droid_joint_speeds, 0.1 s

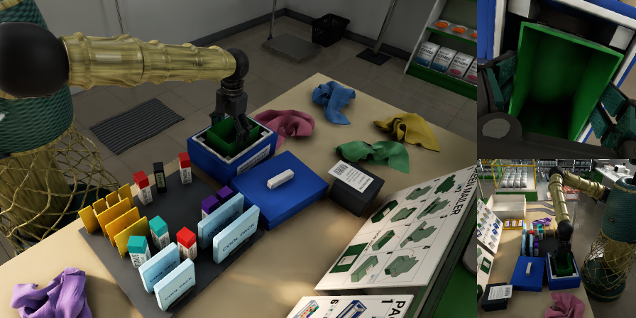R joints 115 15 61 91 -65 -69 2, 762 79 117, 1 0 -100, -89 45 0, 95. Torso joints 597. Base. Camera 968 -676 756, -16 70 -69, 96 28 6

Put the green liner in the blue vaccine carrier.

[0.14, -0.06, -0.15, 0.17, -0.27, 0.19, 0.24, 0.22, 0.001, 0.000, 0.000, 0.00]
